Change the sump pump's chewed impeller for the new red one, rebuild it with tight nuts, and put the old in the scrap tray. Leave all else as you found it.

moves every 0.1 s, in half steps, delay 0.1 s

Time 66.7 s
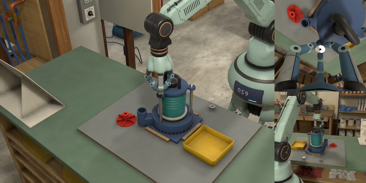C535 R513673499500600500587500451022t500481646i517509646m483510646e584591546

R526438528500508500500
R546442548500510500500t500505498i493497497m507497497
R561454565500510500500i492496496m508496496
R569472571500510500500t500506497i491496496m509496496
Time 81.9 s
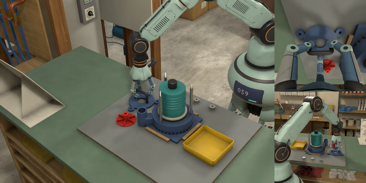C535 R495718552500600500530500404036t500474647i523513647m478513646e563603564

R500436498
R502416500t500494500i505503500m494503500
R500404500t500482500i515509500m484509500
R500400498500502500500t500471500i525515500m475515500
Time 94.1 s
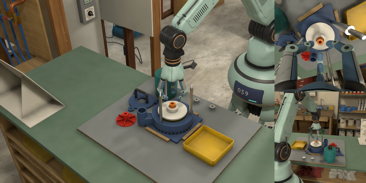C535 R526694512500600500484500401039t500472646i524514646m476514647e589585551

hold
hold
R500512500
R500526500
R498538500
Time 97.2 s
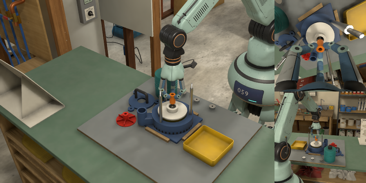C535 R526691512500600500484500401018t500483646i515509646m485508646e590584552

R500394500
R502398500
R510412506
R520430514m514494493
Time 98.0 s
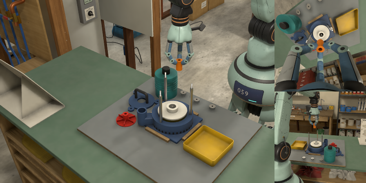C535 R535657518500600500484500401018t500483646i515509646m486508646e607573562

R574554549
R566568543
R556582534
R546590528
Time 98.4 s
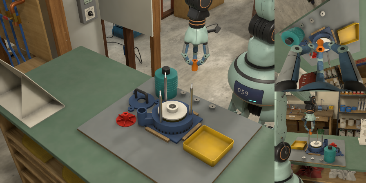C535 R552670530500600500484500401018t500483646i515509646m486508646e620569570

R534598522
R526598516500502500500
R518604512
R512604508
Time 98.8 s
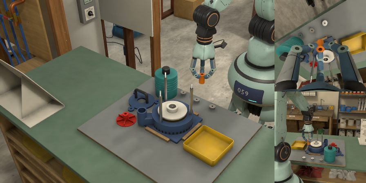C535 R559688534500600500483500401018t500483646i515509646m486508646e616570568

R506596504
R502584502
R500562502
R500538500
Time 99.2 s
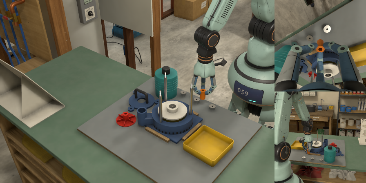C535 R561709535500600500483500401018t500483646i515509646m486508646e604575560

R500516500m514493492
hold
hold
R500514500
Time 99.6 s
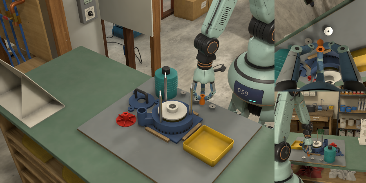C535 R561714535500600500483500401018t500483646i515508646m486508646e600577558

R500528500
R500530498
R500524500t500507497i491496496m510494495
R500514500t500502499i497499499m504498498
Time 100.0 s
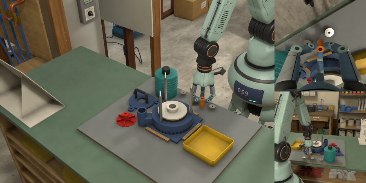C535 R561719535500600500483500401018t500483646i515508646m486508646e597579556

Rt500499500i501500500m499501500
Rt500497500i503502500m497502500
Rt500495500i504502500m496503500
Rt500492500i507504500m492504500
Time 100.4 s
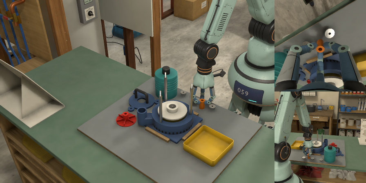C535 R561720535500600500483500401022t500481646i518509646m484509646e595580555

Ri505503501m494504501
hold
Rt500499501
Rm499500500
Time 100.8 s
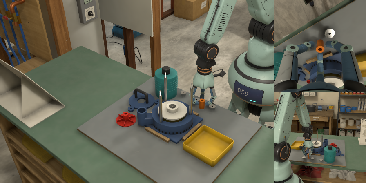C535 R561720535500600500483500401036t500474646i523513647m478513647e595580555

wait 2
R500480500
R500456500
R502430500
R502410500t500494500i504503500m495503500
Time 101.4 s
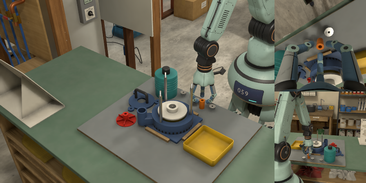C535 R561714535500600500483500401036t500474647i523513647m477513647e602576559

R500396500t500486500i512507500m488507500
R500392502i511507500
R498394500
R494394496
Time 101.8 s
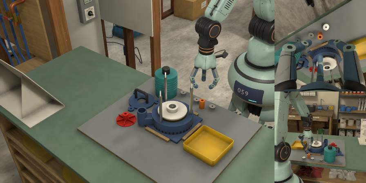C535 R561692535499600500483500401060t500461647i532518647m467519647e618569569

R476400484
R456412472
R434432459
R420452449
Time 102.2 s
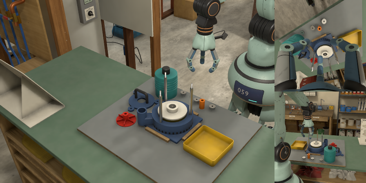C535 R556673532499600500483500401064t500460647i534520647m465520647e622568571

R413472443
R411486441
R413506443
R422524449
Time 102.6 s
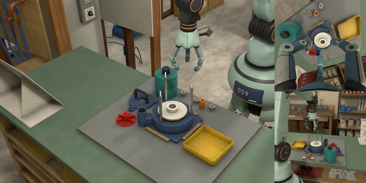C535 R538665520500600500483500401064t500460647i534520647m465520647e608573563

R446540466
R470556482
R488576492498498502500
R498590498
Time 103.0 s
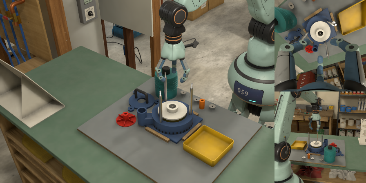C535 R526673512500600500483501401064t500460647i534520647m465520647e595580555

R500594500
R500588500
R500564500
R502538500
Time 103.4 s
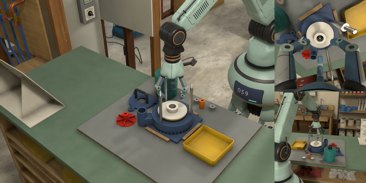C535 R526693512500600500484500401064t500460647i534520647m465520647e589585551

R502518500
hold
hold
hold
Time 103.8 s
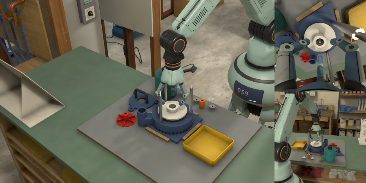C535 R526698512500600500484500401064t500460647i534520647m465520647e587587550

hold
R500512502
R498526502
R498540502
R500544500
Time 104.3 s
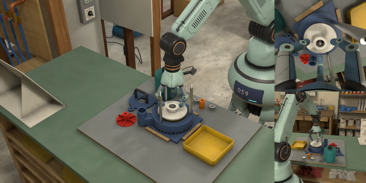C535 R526703512500600500484500401064t500460647i534520647m465520647e585588549

R500536500
R500522500
R500510500
hold
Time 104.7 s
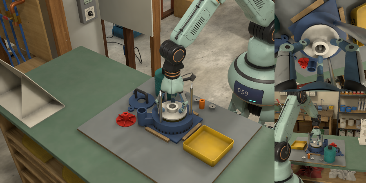C535 R526709512500600500484500401064t500460647i534520647m465520647e583591548

hold
Rt500513500i489494500m510494500
R500500500
Rt500513500i489494500m510494500
Rm505498500
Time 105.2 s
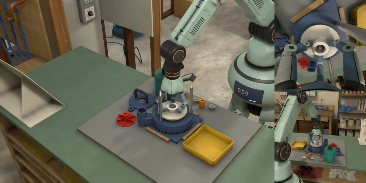C535 R526709512500600500484500401045t500470647i527516647m473516647e583591548

Rt500500499i500500499m502499500
Rt500506498i493495497m507496498
Rt500511496i486491494m513492495
Rt500516494i481488492m517490492
Rt500513495i484490493m514492493
Rt500510496i488492495m512493495
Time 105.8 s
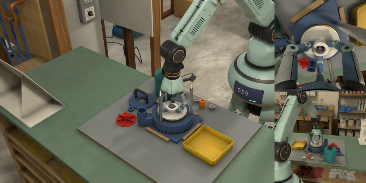C535 R526709512500600500484500401040t500473647i524515647m475514646e583591548

R500500500
hold
Rt500511496i487492495m513493495
Rt500513495i484491493m515491493
Rt500514495i483490493m517490493
R500488500
R500470500
R500442500t500512496i485491494m514492494
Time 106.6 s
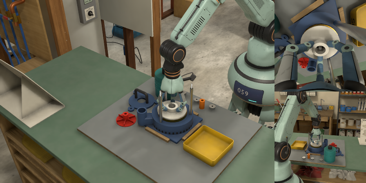C535 R526707512500600500484500401040t500473646i524515647m475514646e584590548

R502418500t500510496i488493495m512493495
R500400500t500511496i486492494m514492494
R500394500t500513495i485491493m515491493
R500392500t500514495i483490493m517490493
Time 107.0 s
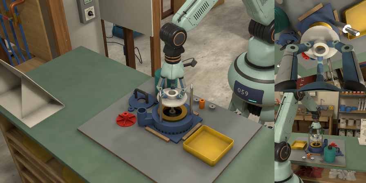C535 R526686512499600500484500401040t500473647i524515647m475514646e592583553

R500394500
R508400500
R520414498
R542436494
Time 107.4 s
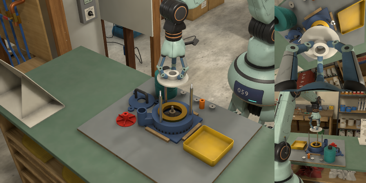C535 R527667512500600500484500401040t500473647i524515647m475514646e597579556

R570460489
R592484487
R600508485
R600526485
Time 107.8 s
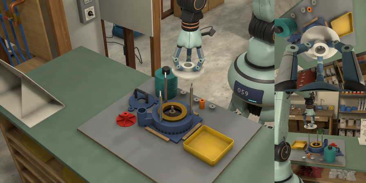C535 R546660510499600500484500401040t500473647i524515647m475514646e611572562

R598540487
R592552487
R586562487
R578568489
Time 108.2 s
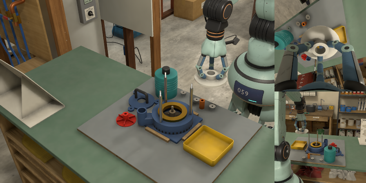C535 R566671507499600500484500401040t500473647i524515647m475514646e619570565

R572576491
R564584491500500498500
R554590492
R546596494
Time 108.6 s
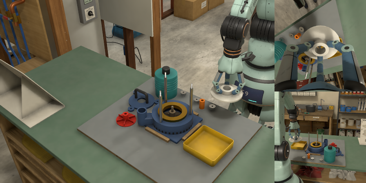C535 R579687505499600500484500401040t500473647i524515647m475514646e619570562

R536600494
R524596496m518491492
R514590498
R508572498
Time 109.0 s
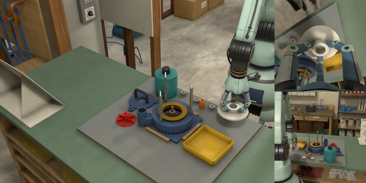C535 R586711504500600500484500401040t500473646i524515647m475514646e611577548

R504550500
R502528500
hold
hold
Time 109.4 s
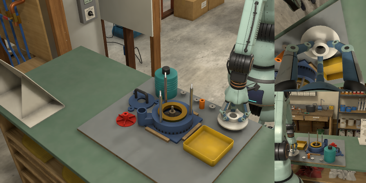C535 R587718504500600500484500401040t500473646i524515647m475514646e608580543

R498498500
hold
R500508500
R500522500
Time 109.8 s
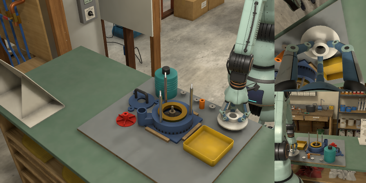C535 R586718504500600500484500401040t500473646i524515647m475514646e608580542

R500528500
R500526500
R500518500t500507498i491495497m509495497
Rt500499500i499500500m501500500
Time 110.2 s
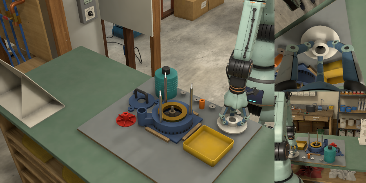C535 R587724504500600500484500401040t500473646i524515647m475514646e606583538

R500504500t500498500i502501500m498501500
R500504500t500496500i504502500m497502500
Rt500490500i509505500m492505500
Rt500488500i510505500m491505500
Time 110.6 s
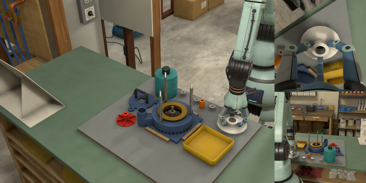C535 R587724504500600500484500401045t500470647i526516646m473516646e605583538

Rt500488500i510505500m490506500
Rt500492500i508504500m492504500
hold
Rt500503500i498498500m503498500
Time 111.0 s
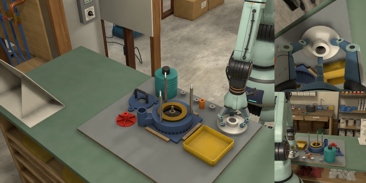C535 R587724504500600500484500401069t500457647i536521646m463521646e605583538

Rt500510498i489493498m512493498
Rt500516497i482489496m519489496
Rt500514497i482490495m518490495
Rt500496502i506504502m495503502
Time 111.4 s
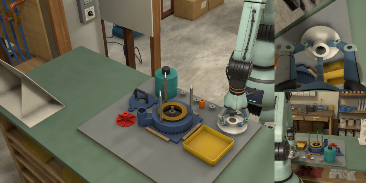C535 R587724504500600500484500401044t500469645i526514644m474515644e605584538

Rt500491503i510507503m490507503
Rt500489502i512508503m489507503
Rt500493501i507505501m494504501
Rm496503500
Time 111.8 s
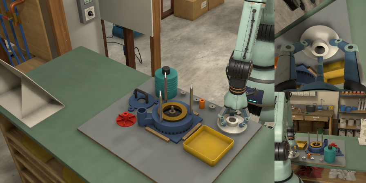C535 R587724504500600500484500401060t500461647i533519647m467519647e605583538

Rt500501500
R500492500
R500472500t500502500
R500446500t500488500i511506500m490506500
R498420502t500475500i520511500m480511500
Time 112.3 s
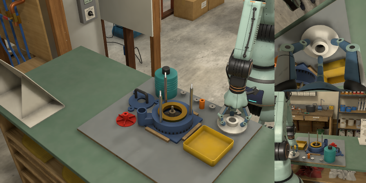C535 R587720504500600500484500401065t500461647i536521647m464521647e608580543

R494404502t500469500i528516500m472516500
R488398502t500475499
R480398504
R470398504m496502499
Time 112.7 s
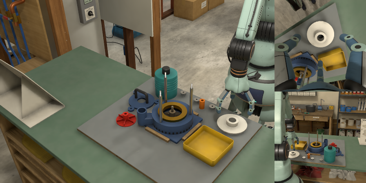C535 R585699505500600500484500401128t500429647i562536647m437537647e617572557

R462402506t500498500
R452406508
R438414507
R426424509
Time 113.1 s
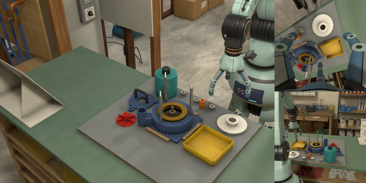C535 R577681506500600500484500401133t500425647i565537647m436537647e620570564

R416438511
R408450513
R402466513
R398482513
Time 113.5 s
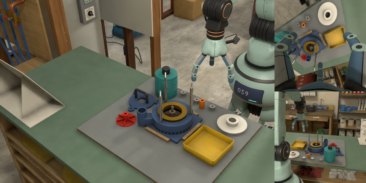C535 R560666508501600500484500401133t500425647i565538647m435537646e617570564

R396496513
R396510515500502502500
R406526513
R426540511
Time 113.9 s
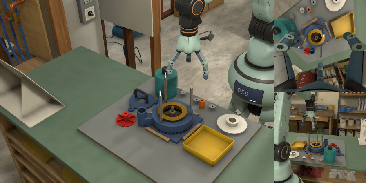C535 R537665511501600500483500401133t500425647i565538647m435537646e604575559

R452554506
R478566502
R496582500
R500594500
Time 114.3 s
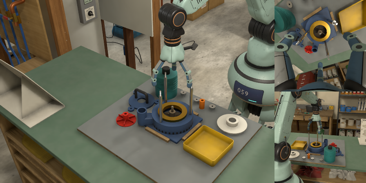C535 R526678512500600500483500401133t500425647i565538647m435537646e593582554

R500598500
R500594500
R502576500
R502548500
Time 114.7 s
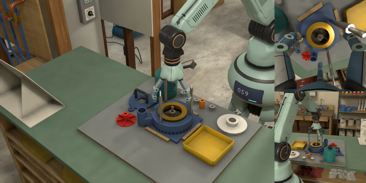C535 R526696512500600500483500401133t500425647i565538647m435537646e588586551

R500524500
R500510500
hold
hold
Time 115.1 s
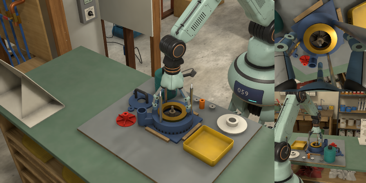C535 R526704512500600500483500401133t500425647i565538647m435537646e585589549

hold
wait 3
R500512500
R500526500
R500538500
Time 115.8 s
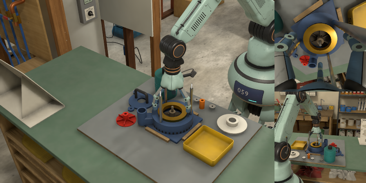C535 R526704512500600500483500402133t500425647i565538647m435537646e585589549

R500542500
R502534500
R502520500
R500510500
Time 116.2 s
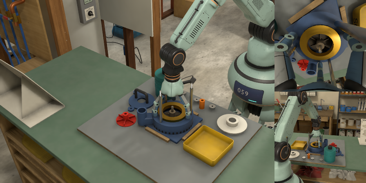C535 R526712512500600500483500401133t500425647i565538647m435537646e582592547

hold
hold
R500500500t500507500i496497500m505497500
Rt500513500i490494500m511494500
Rm511494500
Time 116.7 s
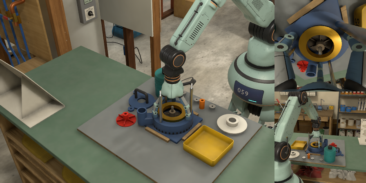C535 R526713512500600500483500401128t500428647i563536647m438536647e581593547

Rt500509500i490495500m504497500
R500502500t500505500i501500500m504497500
Rt500507502i482490501m518489500
Rt500523501i462478496m537479495
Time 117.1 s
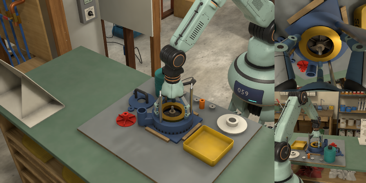C535 R526713512500600500483500401112t500437647i557533646m445532647e581593546

Rt500536497i446469486m550471485
Rt500537496i448471486m549472485
Ri448472487
Ri449473487
hold
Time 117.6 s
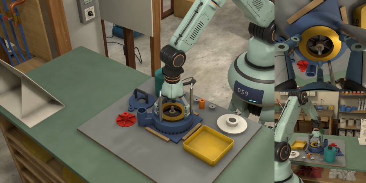C535 R526713512500600500483500401107t500438648i555530647m448529647e581593546

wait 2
R500482500
R500458500
R500424500
R500398502
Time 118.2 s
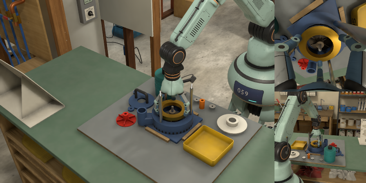C535 R526706512500600500483500401107t500438648i555530647m448529647e585589549

R500384502
R500384500
R500388500
R502388500
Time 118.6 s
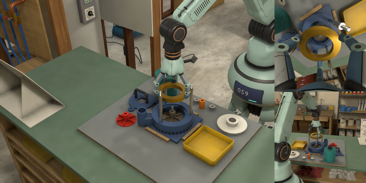C535 R526682512500600500483500402107t500438648i555530647m448529647e593582554

R508396500
R520408498
R546428492
R572452489
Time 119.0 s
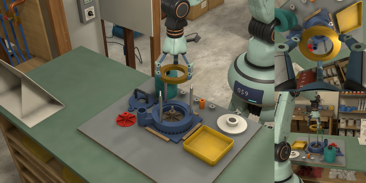C535 R531663511500600500483500402107t500438648i554530647m447529647e601577558

R594478487
R602498485
R602518485
R600534487
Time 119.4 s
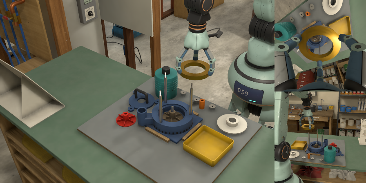C535 R549661509499600500483500402107t500438648i554530647m447529647e611572562

R594546487500498498500
R590556487
R580566489
R572574491
